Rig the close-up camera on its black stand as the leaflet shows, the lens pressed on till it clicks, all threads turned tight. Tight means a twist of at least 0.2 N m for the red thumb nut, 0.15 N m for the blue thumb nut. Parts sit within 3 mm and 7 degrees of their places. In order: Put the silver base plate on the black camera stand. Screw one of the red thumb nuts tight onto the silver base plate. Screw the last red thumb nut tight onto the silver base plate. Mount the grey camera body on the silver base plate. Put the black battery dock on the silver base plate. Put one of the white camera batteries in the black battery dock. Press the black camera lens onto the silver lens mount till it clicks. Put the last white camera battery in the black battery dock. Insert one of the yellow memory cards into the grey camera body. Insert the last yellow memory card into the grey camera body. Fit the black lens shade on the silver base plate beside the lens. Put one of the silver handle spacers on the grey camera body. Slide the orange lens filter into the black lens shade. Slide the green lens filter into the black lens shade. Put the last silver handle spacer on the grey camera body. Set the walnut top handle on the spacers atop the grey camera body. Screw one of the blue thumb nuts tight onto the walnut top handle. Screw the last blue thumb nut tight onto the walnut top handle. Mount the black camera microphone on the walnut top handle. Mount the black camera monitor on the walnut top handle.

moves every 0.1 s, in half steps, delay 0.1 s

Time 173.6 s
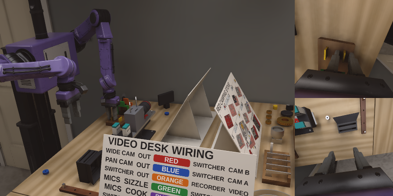C522 R410635523500600500462499408055e328576509 L434688629500600501410499544028e432552652

L500498500500500500472
hold
hold
hold
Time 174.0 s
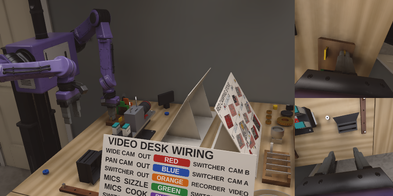C522 R410635522500600500462499408055e328576509 L434688629500600501410499544003e432552652

L500498500
L500482500
L501460498
L506432492
L513414480500498500500
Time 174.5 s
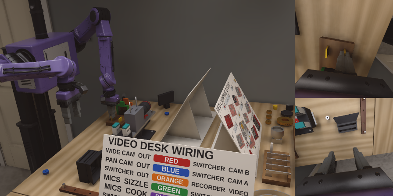C522 R410635522499600500462500408055e328576509 L434684629500600501410500545003e432550653

L530410452e508460562
L547414427500498500500
L560420407500498500500
L563424400500496500500
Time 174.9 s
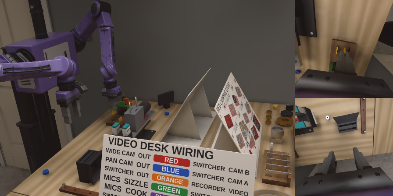C522 R410635523500600500462499408055e328576509 L441668619500600501410500544003e433543665

L563424400
L563426400e502514484
L563424400498498499500
L563424400
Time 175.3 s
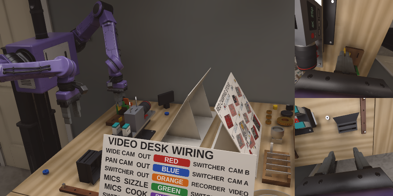C522 R410635523499600500462499408055e328576509 L450657604500600501409500542003e435545664

L563424400498496499500
L562428404
L556444412
L549462424500498500500
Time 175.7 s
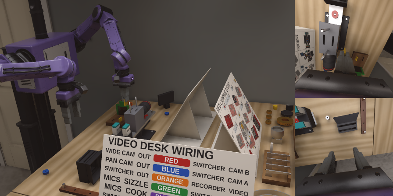C522 R410635522500600500462499408055e328576509 L461643586500600501409500540003e434551656

L532496449
L518522474e498532473
L505528494
L502518501498500499500
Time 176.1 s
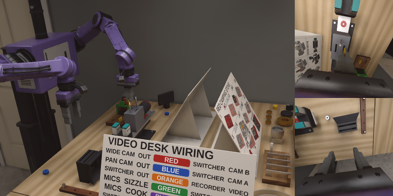C522 R410635522500600500462499408055e328576509 L465644579500600501408500540003e434557650

hold
hold
hold
L498506499497500500500
L500512497
